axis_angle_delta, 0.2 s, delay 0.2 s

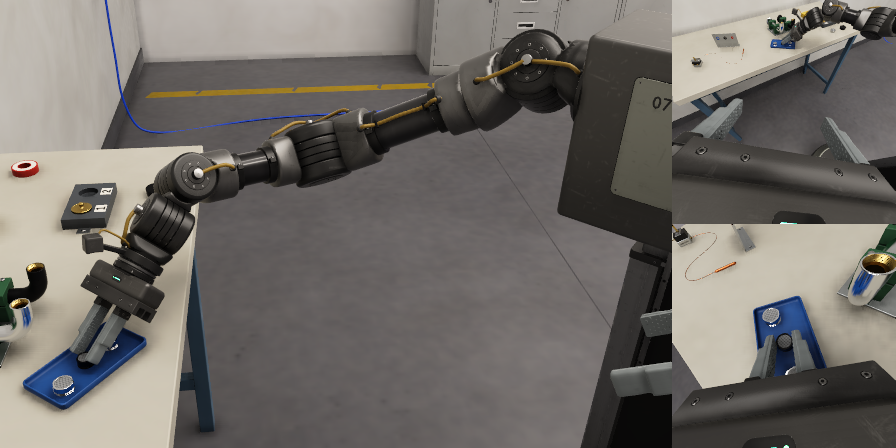R 661 -618 27, 79 5 -62, 6 -100 0, 23. L 512 55 298, 18 -82 -54, -98 -10 -18, 110. Camera 1054 146 717, -67 -53 -52, -63 78 1

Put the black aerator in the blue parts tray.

right position: 0.0 -0.1 -0.2; gripper: 0.0
left position: 0.0 0.0 0.0
